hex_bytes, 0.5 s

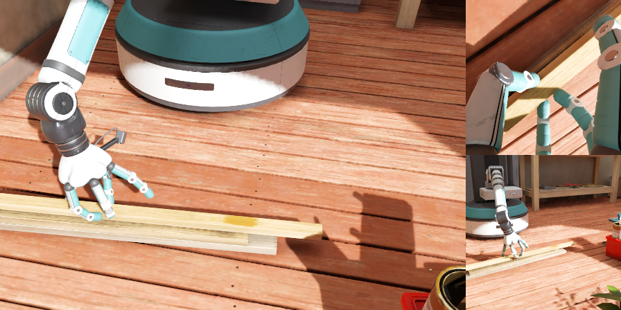R -246 688 692, 28 95 -11, -9 -9 -99, 28, tips 0 -22 144, 89 -29 145, 13 17 145, -13 18 145, -100 -32 140. Camera 753, 2 62 79, 100 -3 0

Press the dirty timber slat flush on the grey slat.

801836817800800800EBE800800800800800800800800800800800800800800800
